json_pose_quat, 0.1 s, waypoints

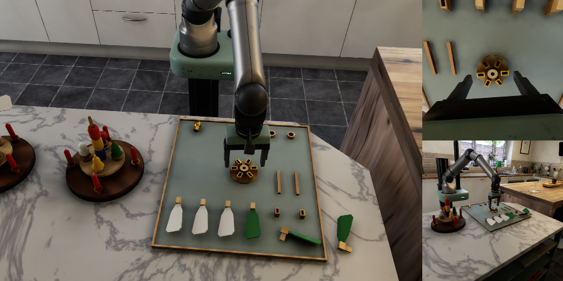R 622 196 918, 0 0 -100, 13 -99 0, 88. Base. Camera 1302 162 1699, -69 -6 -72, -9 100 0
{"arm": {"position": [0.622, 0.196, 0.918], "rotation": [0.001, 0.998, 0.064, 0.001], "gripper": 0.088}, "base": [0.000, 0.000, 0.000]}

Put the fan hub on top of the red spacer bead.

{"arm": {"position": [0.622, 0.196, 0.917], "rotation": [0.001, 0.998, 0.064, -0.001]}}
